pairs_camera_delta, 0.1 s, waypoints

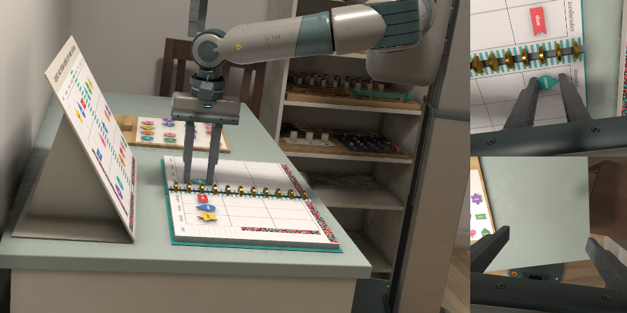R -110 -364 2055, -11 95 28, 12 -27 96, 128. L -73 42 1428, -11 95 28, -98 -7 -16, 35. Base. Camera 478, 11 -95 -28

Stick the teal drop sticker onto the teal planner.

R: position x=+0 y=+0 z=+0 rotation rx=-0.1 ry=+0.0 rz=+0.1 | L: position x=+0 y=+0 z=+1 grip=+10 | base forward=+0 left=+0 turn_left=+0.0
